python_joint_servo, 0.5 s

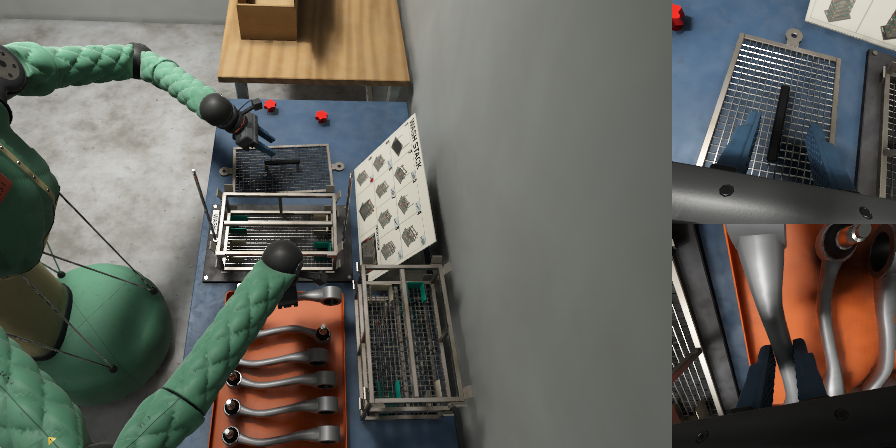R joints 81 48 -90 106 -98 85 53, 757 -218 108, 1 0 -100, 9 -100 0, 19. L joints 30 51 -38 128 -152 83 53, 721 278 120, 67 1 -75, 2 -100 0, 45. Torso joints 600. Base. Camera 784 -695 1221, 9 53 -85, 100 -8 5
right.servo_j([1.418, 0.841, -1.576, 1.851, -1.714, 1.475, 0.925])
right.gripper.move(0.019)
left.servo_j([0.531, 0.897, -0.661, 2.228, -2.648, 1.452, 0.927])
left.gripper.move(0.045)
torso.move(0.600)
base.move(0.000, 0.000, 0.000)

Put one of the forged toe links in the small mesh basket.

right.servo_j([1.502, 0.734, -1.543, 1.875, -1.637, 1.561, 1.041])
right.gripper.move(0.000)
left.servo_j([0.531, 0.897, -0.661, 2.228, -2.647, 1.452, 0.926])
